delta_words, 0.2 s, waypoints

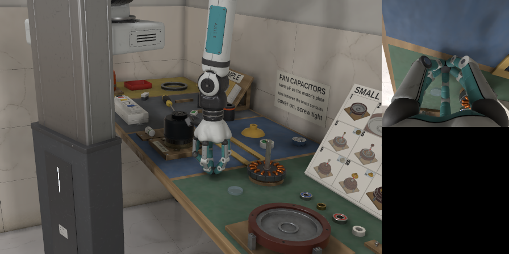R 74 518 1158, 3 100 -1, 98 -3 -18, 19, tips 0 -16 146, 16 -6 146, 10 14 146, -10 15 147, -16 -5 147. Base. Camera 544, 1 32 95, 100 -2 0

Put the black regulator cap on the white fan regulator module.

R right 9 up 40 away 16 tipnear 3 ccw 3 tipright 7 close 15t500509495i488505493m493490494r508489493l513504493 B500500500
